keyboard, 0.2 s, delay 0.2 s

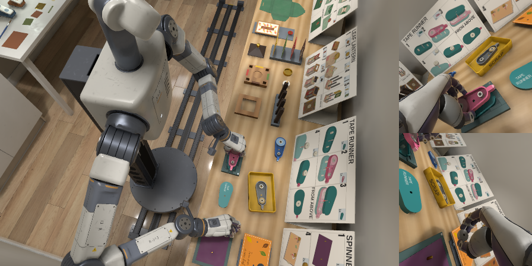R 118 1062 118, 51 82 -26, 83 -40 38, 20, tips 15 29 124, 24 64 125, 7 64 125, -10 42 56, -22 42 51. L 152 1076 443, 3 100 -1, -97 3 25, 24, tips 15 -20 124, 15 -74 125, 6 -45 63, -10 -42 56, -22 -41 51. Base. Camera 1942, 0 89 45, 100 0 0

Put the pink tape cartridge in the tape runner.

R> x15 L> d1 f5 x16
